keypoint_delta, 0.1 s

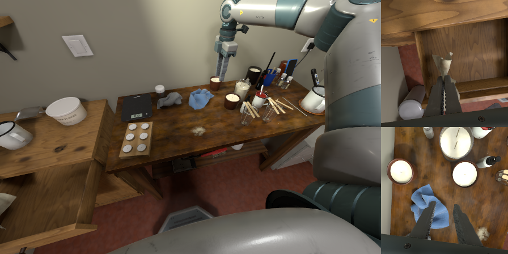R 155 346 636, 0 100 0, 25 0 -97, 40. L -722 455 54, 1 100 0, 97 -1 25, 4. Base. Head -14 50. Camera 672, 0 77 64, 100 0 0

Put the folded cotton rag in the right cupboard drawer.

R501500500499500500499500500 L485535495501500502492500499 B500500500 E500500
